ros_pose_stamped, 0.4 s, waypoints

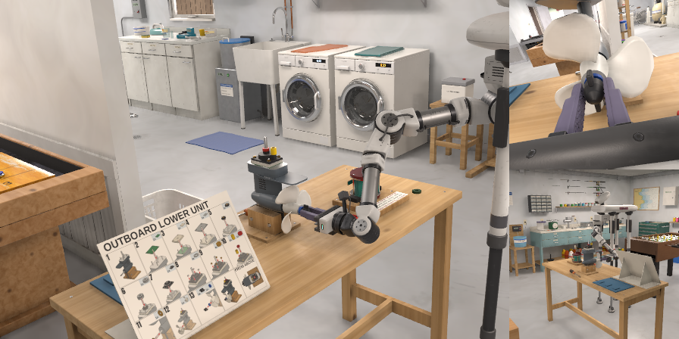R 507 586 112, 98 19 0, 19 -98 2, 23. Base. Camera -822 1623 858, 79 -51 -33, -56 -83 -7
pose: {position: {x: 0.5066, y: 0.5859, z: 0.1122}, orientation: {x: -0.703, y: -0.072, z: -0.705, w: 0.060}}
gripper: {position: 0.0230}
base: {forward: 0.0000, left: 0.0000, turn_left: 0.000}

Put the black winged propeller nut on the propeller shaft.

pose: {position: {x: 0.5081, y: 0.5863, z: 0.1121}, orientation: {x: -0.704, y: -0.070, z: -0.704, w: 0.063}}
gripper: {position: 0.0440}
